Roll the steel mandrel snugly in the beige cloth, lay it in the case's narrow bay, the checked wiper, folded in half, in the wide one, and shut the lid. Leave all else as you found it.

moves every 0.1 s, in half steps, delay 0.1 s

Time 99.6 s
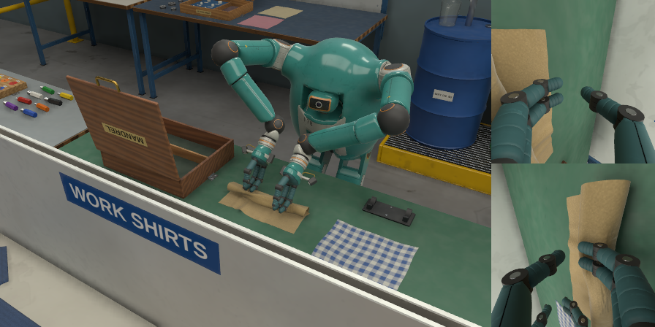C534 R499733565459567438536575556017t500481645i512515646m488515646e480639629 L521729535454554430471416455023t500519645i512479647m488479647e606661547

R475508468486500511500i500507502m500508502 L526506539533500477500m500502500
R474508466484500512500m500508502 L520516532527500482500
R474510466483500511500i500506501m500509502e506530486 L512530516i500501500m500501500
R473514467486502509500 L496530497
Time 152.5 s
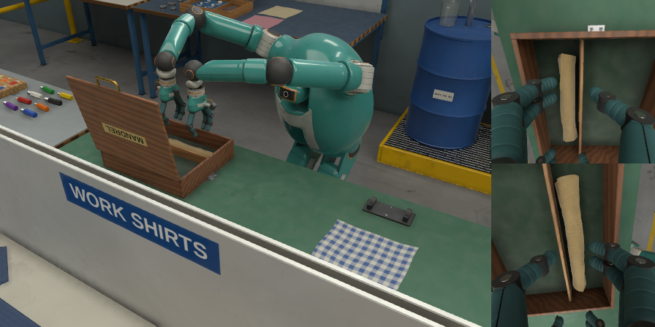C534 R428709641501600501561498580042t500470645i512529646m488529647e446633712 L455709618501600501440502420042t500530645i512471646m488471647e524643597

R537496424498514501500e514494429 L540498394500514500500
R538498423498514501500 L540498391500514500500e549490432
R540498423498516501500 L540498389500516500500
R538494423498516501500 L539492392498516501500
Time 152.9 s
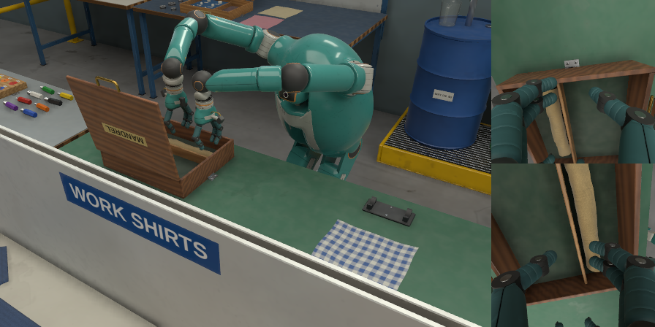C534 R436708625501600501569499572042t500470645i512529646m488529647e449633698 L464708595500600501431501428042t500530645i512471646m488471647e535641580

R537500424500514500500 L541500393497514499500
R537498424500514500500 L539498392499514498500
R538498423500516500500 L539498392500516500500
R538498423498516501500 L539498392500516500500
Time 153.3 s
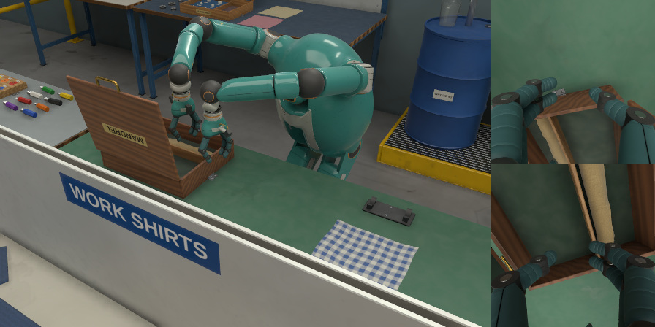C534 R445708608501600501577499564042t500470645i512529646m488529647e455634683 L472707572501600501423501436042t500530645i512471646m488471647e545641569

R538498423498514501500 L539498392498514501500
R537498424498514501500 L540498394498514501500
R535500430501514502500 L538498399500514500500
R523500456501510502500 L523498438
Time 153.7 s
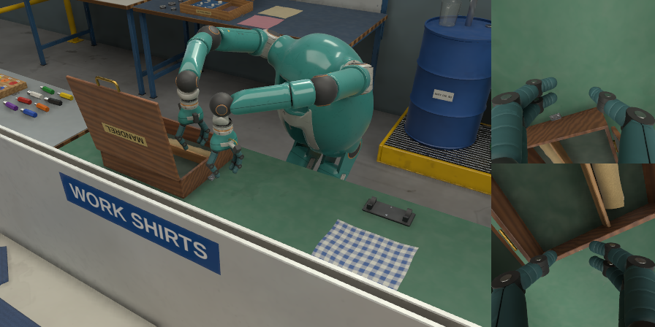C534 R453707592501600500583500555042t500470645i512529646m488529647e463638667 L481707549500600500417500445042t500530645i512471646m488471647e554643562

L507500479
hold
hold
hold
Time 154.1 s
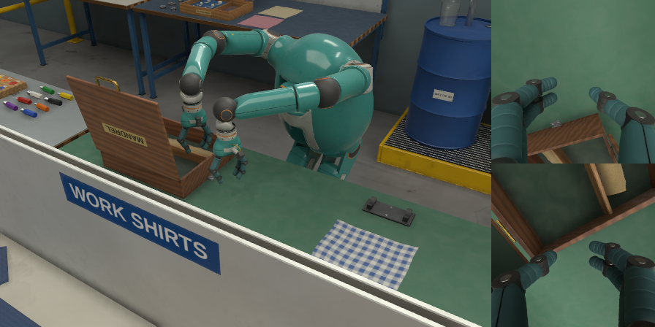C534 R455707589500600500585500553042t500470645i512529646m488529647e468641662 L483707544500600500415500447042t500530645i512471646m488471647e556645560

hold
hold
R499500498 L500500500
hold
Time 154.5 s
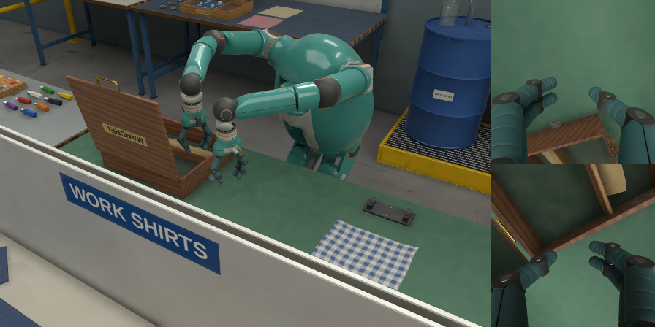C534 R455707588500600500585500553042t500470645i512529646m488529647e468641662 L483707544500600500415500447042t500530645i512471646m488471647e556645560

hold
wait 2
B500501501
B500504504
B500509508
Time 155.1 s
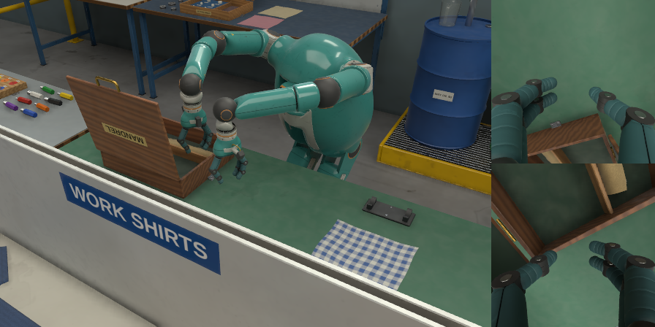C534 R455707588500600500585500553042t500470645i512529646m488529647e468641661 L483707544500600500416500446042t500530645i512471646m488471647e556645560

L501502497 B500513513
B500518517
B500522521
B500525524
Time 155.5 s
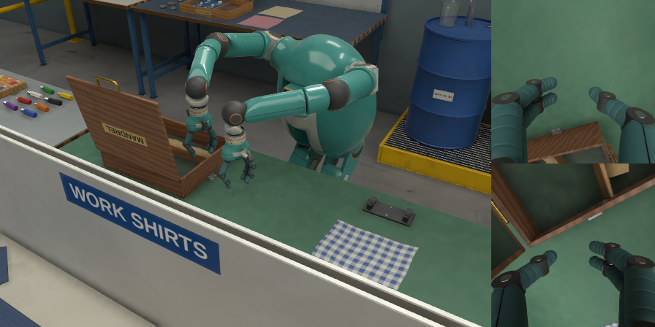C534 R462707580500600500583500556042t500470645i512529646m488529647e472641654 L492707537500600500418500443042t500530645i512471646m488471647e564645556

B500528527
B500531530
B499533533
B499535535
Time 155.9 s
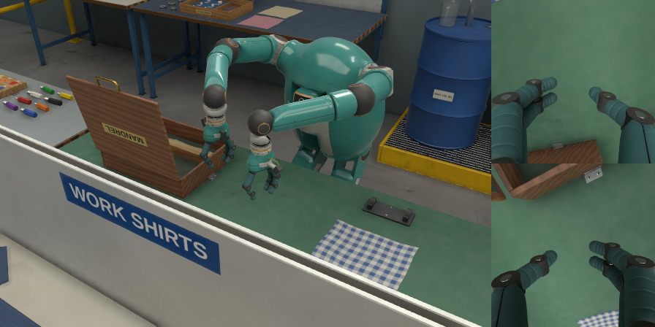C534 R478707563500600500578500562042t500470645i512529646m488529647e483641637 L511707522500600500422500437042t500530645i512471646m488471647e581645547

B499537536
B499538537
B499538537
B499538537
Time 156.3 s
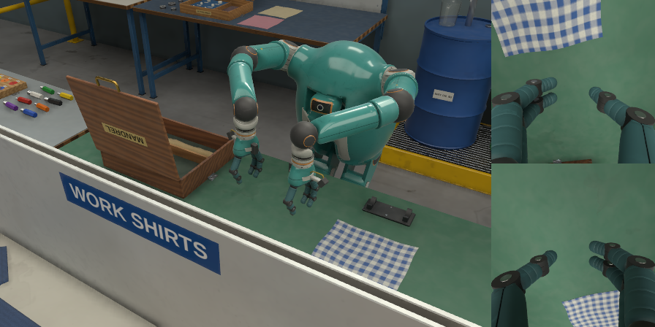C534 R502707542500600500571500570042t500470645i512529646m488529647e499641616 L539707505500600500429500429042t500530645i512471646m488471647e607645537

B499537536
B499536535
B499534534
B499532532
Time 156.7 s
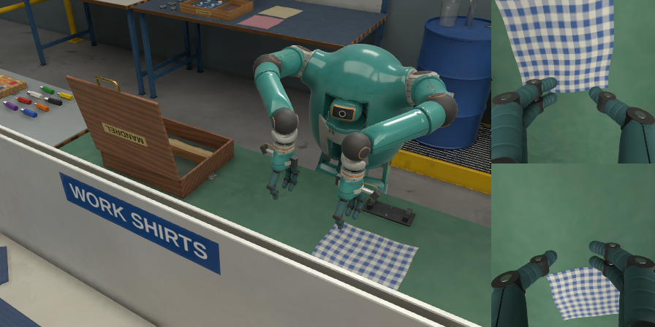C534 R529707523500600500563500578042t500470645i512529646m488529647e517641597 L570707490500600500438500422042t500530645i512471646m488471647e633645530

B500530529
B500526525
B500523522
B500519518
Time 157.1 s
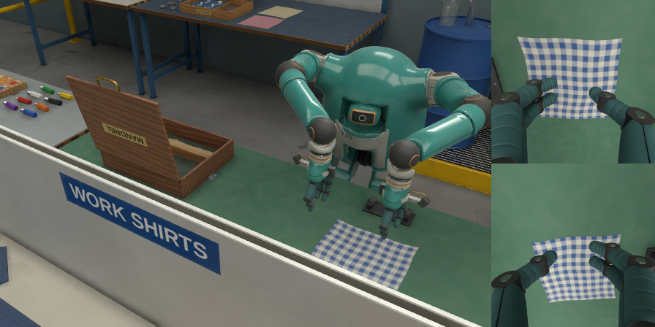C534 R552707510500600500556500583042t500470645i512529646m488529647e534641583 L596707481500600500445500417042t500530645i512471646m488471647e655645526

B500515514
B500510510
B500506506
hold
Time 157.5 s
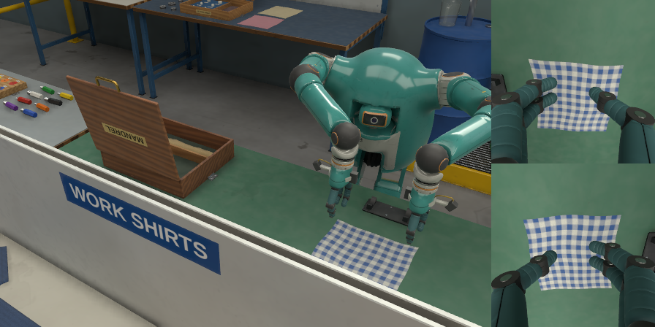C534 R564707505500600500552500585042t500470645i512529646m488529647e543641576 L609707478500600500448500414042t500530645i512471646m488471647e666645525

hold
hold
hold
hold
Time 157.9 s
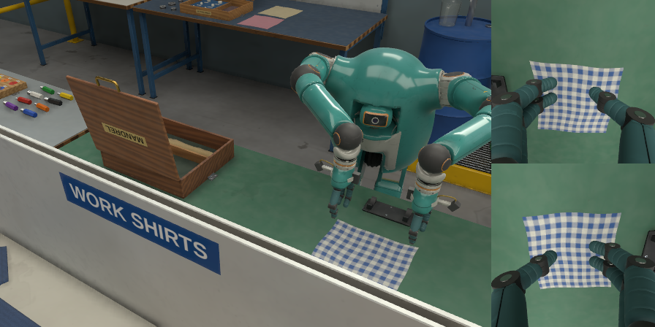C534 R565707504500600500552500585042t500470645i512529646m488529647e543641576 L610707478500600500449500414042t500530645i512471646m488471647e667645525

R498524501t500502500i500498500m500497500 L496524500t500498500i500502500m500502500
R495550503t500505500i500496500m500495500 L492550502t500495500i500505500m500505500
R493572504m500495500 L489572501
R493578504t500501500i500500501m500499500 L487576500500502500500t500497500i500502500m500502500
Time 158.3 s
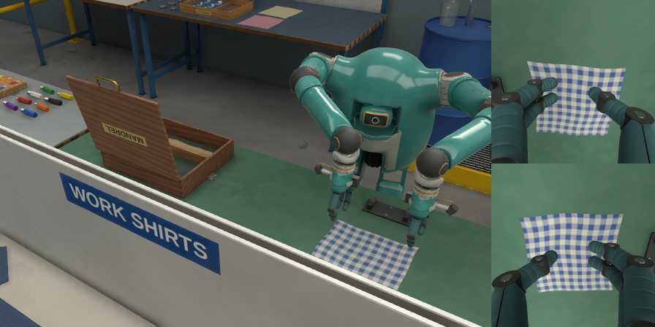C534 R564713505500600500552500585038t500472645i512527646m488527647e542643575 L609712478500600500449500414039t500528645i512473646m488472647e666647525

R493582504502500499500t500507498i500495499m500495498 L485582501t500489497i500508498m500509498
R493580504t500501500i500498500m500499500 L485580501t500497499i500503499m500503499
R493574504t500505499i500496499m500496499 L487572502502500499500t500491497i500508498m500508498
R493562504t500498501i500501501m500502501 L492560502t500505502i500497501m500497501
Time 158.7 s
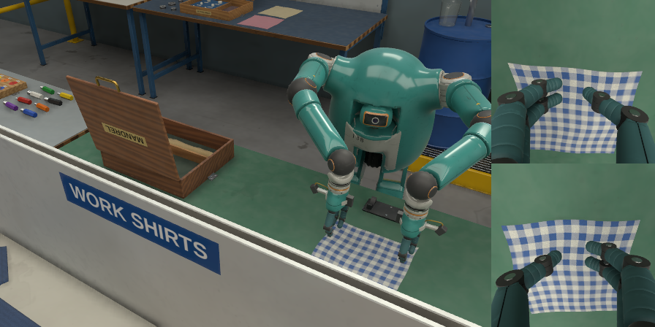C534 R563730505500600501552499585029t500477644i512524646m488523646e541652574 L606729478500600500448501415024t500520644i512479645m488479645e663656524

R496544502i500500501m500501501 L496544500
R500528500 L498530501
R501520502 L500520500i500498501
R501520502 L500520500
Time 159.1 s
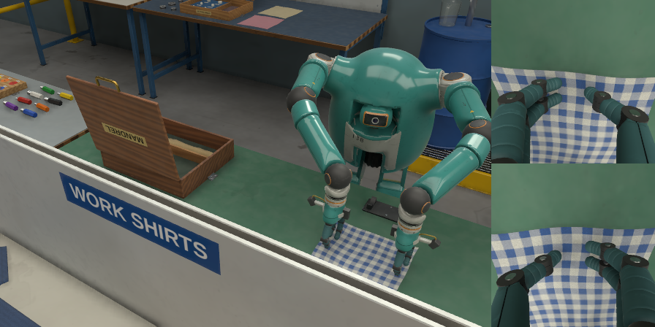C534 R562740506500600501552499585031t500476645i512524647m488524647e541658573 L605739478501600501448502415030t500524645i512477646m488477646e660662524

R500518500 L500518500
R499516498 L500516500
L500510500500502500500
R500510500
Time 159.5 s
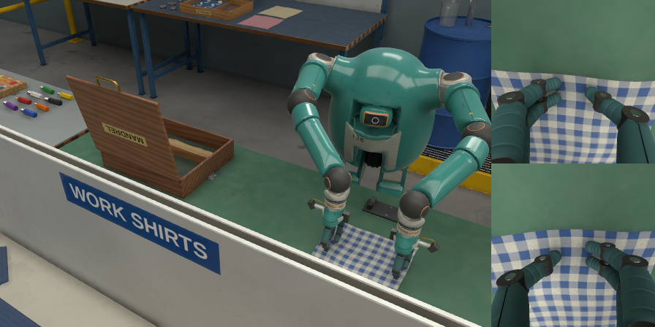C534 R562743506500600501552499585031t500476645i512524647m488524647e541660573 L605742478501600501448501415031t500524645i512476647m488477646e659664524

Rm500499500 L500510500
hold
Rt500504500i500495500m500495500 Lt500497500i500505500m500504500
R499508498 L500508500t500496500
R499506498i500495500m500495500 L500506500m500505500
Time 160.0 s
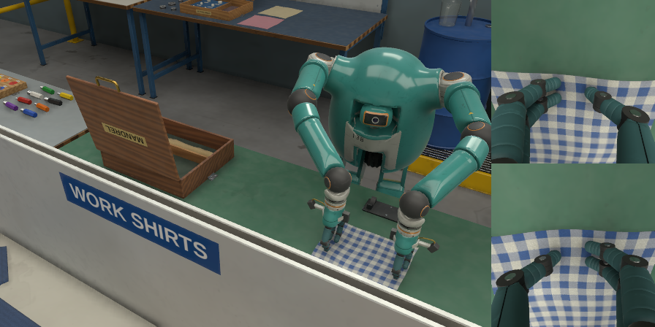C534 R562743506500600501552499585030t500476645i512523647m488523647e541660573 L605742478500600500448500415030t500524645i512476647m488478646e659664524

Rt500505500i500494500m500494500 Lt500501500i500506500m500505500
Rt500505500i500494500m500494500 Lt500501500i500506500m500505500
Rt500505500i500494500m500494500 Li500506500m500505500
Rt500505500i500494500m500494500 Li500506499m500505500
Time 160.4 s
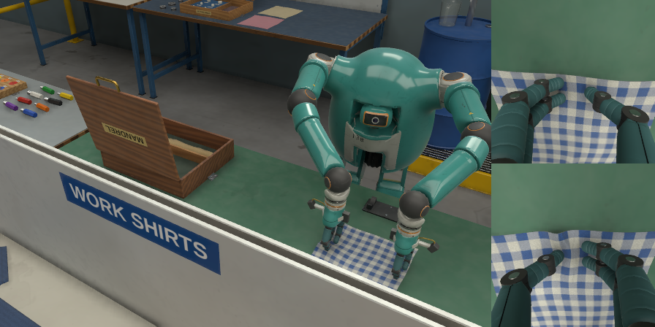C534 R562743506500600501552499585021t500480646i512518647m488519647e541660573 L605742478501600500447501415025t500524645i512480647m488484646e659664524

Rt500505500i500494500m500494500 Li500506499m500505500
Rt500505500i500493500m500493500 Li500506499m500505500
Rt500506499i500493499m500493499 Li500505500m500505500
Rt500506500i500493499m500493499 Li500505500m500505500
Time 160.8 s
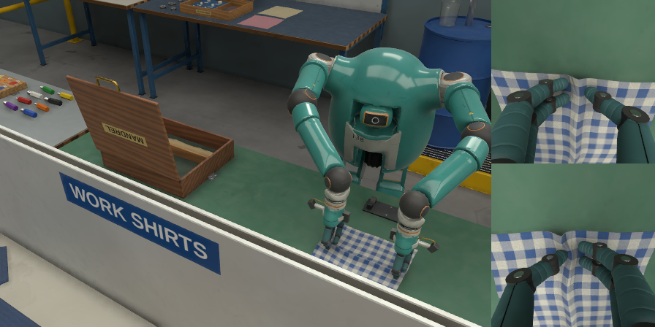C534 R562742506501600501552499585012t500485646i512514648m488514648e541660573 L605742478501600500447501415019t500524645i512486646m488489647e659664524

Rt500505500i500498499m500493499 Li500504500m500505500
Rt500505500m500494499 Li500505500m500505500
Rt500505500m500495500 Li500505500m500505500
Rt500505500m500495500 Li500505500m500506500
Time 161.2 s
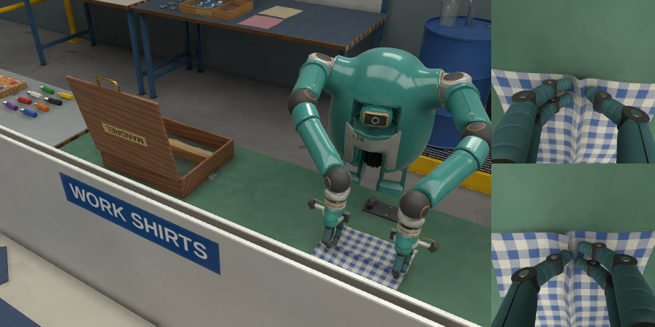C534 R562743506500600501552499585003t500490646i512514647m488507647e541660573 L605742478500600501447501415015t500524645i512491647m488493647e659664524

Rt500501500m500494500 Li500505500m500506500
Rt500506498i500496499m500495498 Li500505500
Rt500517491i500487495m500486493 Li500506500
Rt500527484i500480491m500479488 Lt500495499i500504498m500505498
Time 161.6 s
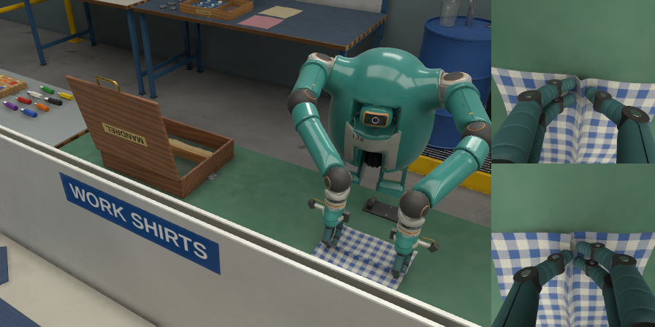C534 R562742506500600501552499585000t500491646i512511646m488506647e541660573 L605742478501600501447501415011t500524645i512495647m488497647e659664524

Rt500528482i500481490m500477487 Lt500483495i500511494m500513494
Rt500526483 Lt500474489i500518489m500520489
Ri500484492 Lt500474487i500518489m500519488
Rt500525484 Lt500478489
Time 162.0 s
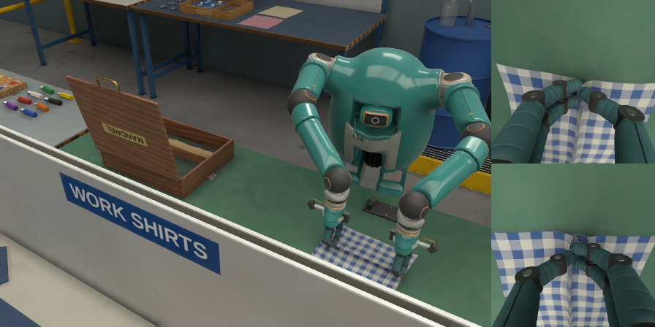C534 R562743506501600501552499585000t500495644i512505644m488505646e541660573 L604743478500600501447501415000t500516643i512503643m488504645e659665524

Li500514492m500517490
hold
R498504501
R500500500 L502496499
R502492499 L502490499
R502484499 L499482498
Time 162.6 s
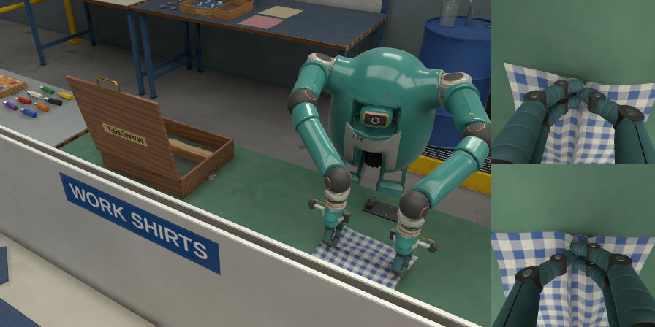C534 R562742506501600501552499585000t500495644i512505644m488505646e541660573 L605742478501600501447501415000t500515643i512505643m488504644e659664524

R500478500 L500478500
R498476501 L500474500
R498474501 L500476500
R500484500 L500484500
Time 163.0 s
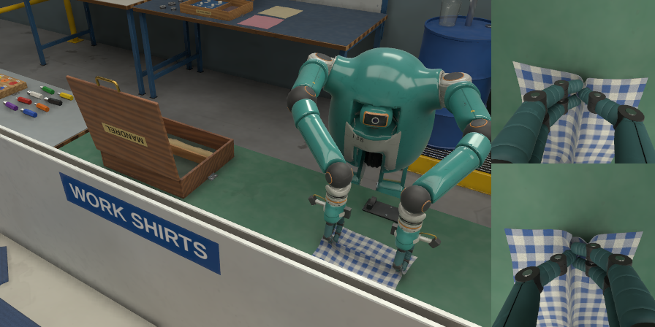C534 R562738505500600501552499585000t500495644i512505644m488505646e541657573 L605737478501600501447501415000t500515643i512505643m488504644e660662524

R500496500
hold
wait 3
R499502503
R497502504 L498502501
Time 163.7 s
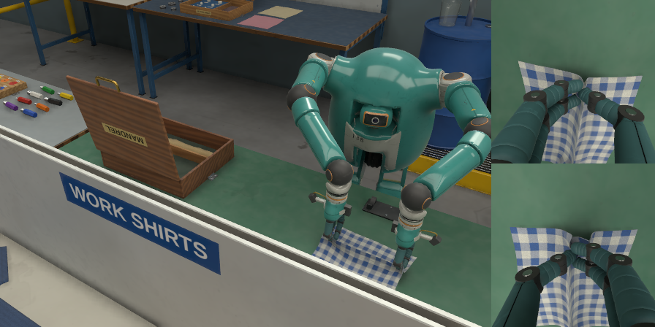C534 R562736505500600501552499585000t500495644i512505644m488505646e541656573 L605736478501600501447501415000t500515643i512505643m488504644e660661524

hold
hold
hold
R499488503 L501488502
R500472504498500501500 L502472504498500501500
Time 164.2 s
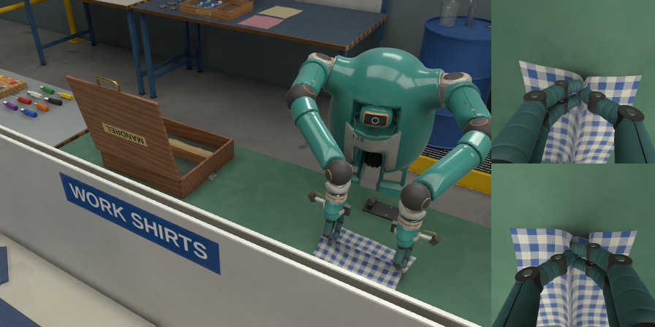C534 R562736506500600501552499585000t500495644i512505644m488505646e540656574 L604736478501600501447501415000t500515643i512505643m488504644e660661524

R502452504496500502500 L504452505496500502500
R503438505496500502500 L505440506496498502500
R504432505496500502500 L505430506497498504500
R503432505496500502500 L504430509497500504500
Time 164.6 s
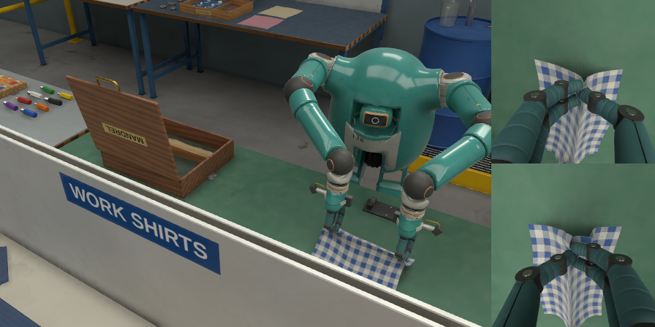C534 R563727507499600499552501585000t500495644i512505644m488505646e538649575 L605727479500600499448499415000t500515643i512505643m488504645e664655524

R503432510496500502500e496448515 L505434511496500502500e521454507
R501434515496500502500 L502436517495500503500
R495444536497498504500 L500444540496498502500
R490456558497496504500 L497456566496494502500
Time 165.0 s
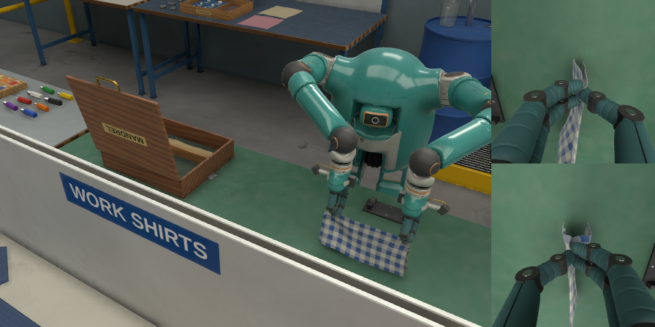C534 R563712509498600495552505585000t500495644i512505644m488505646e536638579 L606712481497600495448495415000t500515643i512505643m488504645e669645525

R487458573496494502500 L495460585496492502500
R485462583496492502500 L492462593496492502500
R486464585496492502500 L491464596498494501500
R485464583496492502500 L491464596498494501500
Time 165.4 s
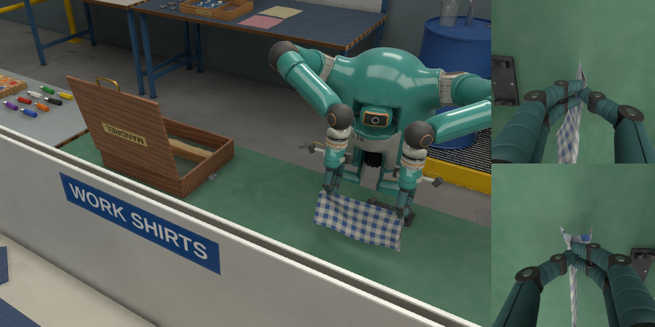C534 R560703523496600492548509587000t500495644i512505644m488505646e526626590 L604703498496600492452491413000t500515643i512505643m488504645e676637527

R485464583498494501500 L492464597496492502500e512460516
R485466583499494503500e463464569 L492464597497492504500e506458517
R486464585499492503500e466466572 L492464597499492503500
R486464580496492502500 L492464593498492501500
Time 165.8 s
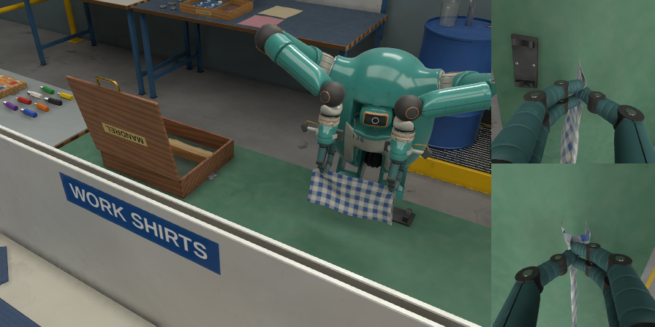C534 R557696541495599489544512589000t500495644i512505644m488505646e516617605 L602695518495599489456488411000t500515643i512505643m488504645e679629531

R489474563 L492474575498494501500
R492482544501496502500 L492482553
R497490521501498502500 L497492526500498500500
L500498509
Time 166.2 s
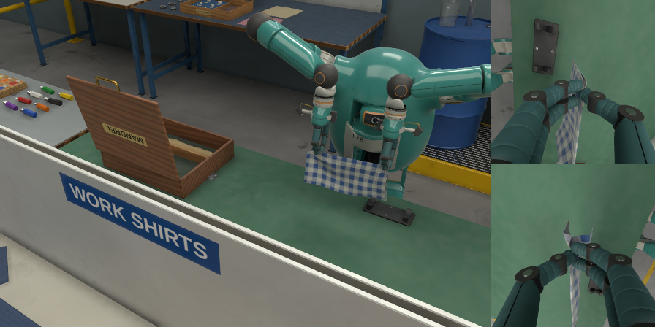C534 R554690555495599487539514591000t500496644i512505644m488505646e510613618 L601689535494599487460486409000t500515643i512505643m488504645e678622534

hold
hold
hold
hold
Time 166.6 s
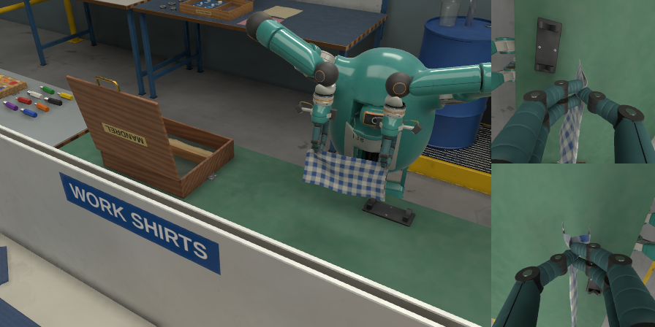C534 R554689556494599487539514591000t500496644i512505644m488505646e510613619 L600689536494599487461486409000t500515643i512505643m488504645e677622534

hold
hold
hold
hold
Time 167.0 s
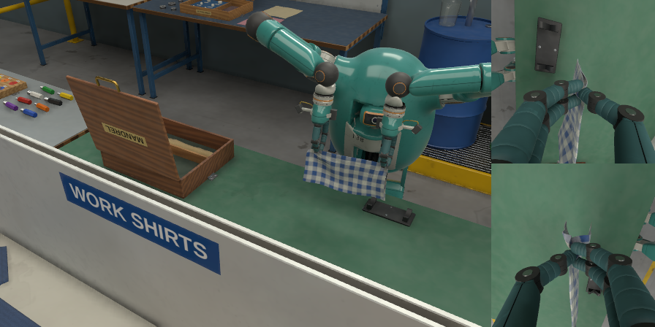C534 R554689556494599487539514591000t500496644i512505644m488505646e510613618 L600689536494599487461486409000t500515643i512505643m488504645e677622534

hold
hold
hold
hold
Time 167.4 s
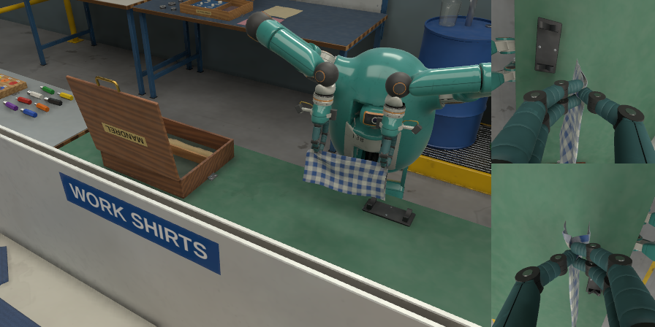C534 R554689556494599487539514591000t500496644i512505644m488505646e510613618 L600689536494599487461486409000t500515643i512505643m488504645e677622534

B500498500
B500496499
B499494499
B499492499
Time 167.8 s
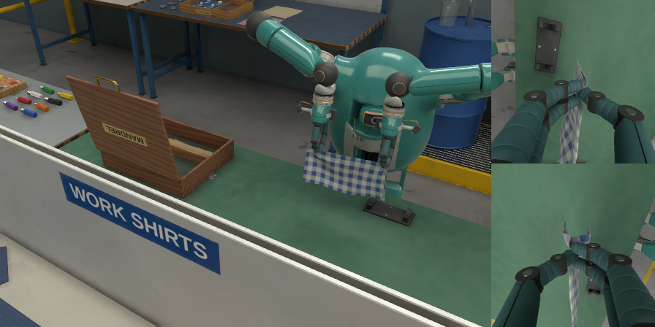C534 R554689556494599487539514591000t500496644i512505644m488505646e509613619 L600689536494599487461486409000t500515643i512505643m488504645e677622534

B499490499
R498500501 B498487499
B498485498
B498483498
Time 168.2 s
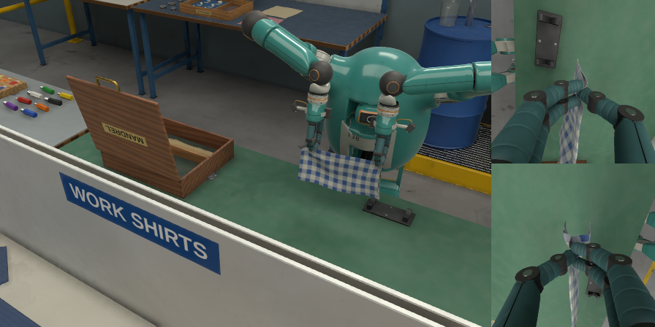C534 R550689558494599487540514591000t500496644i512505644m488505646e505613622 L596689538494599487460486409000t500515643i512505643m488504645e673622536

B498481498
B497479498
B497477497
B497475497
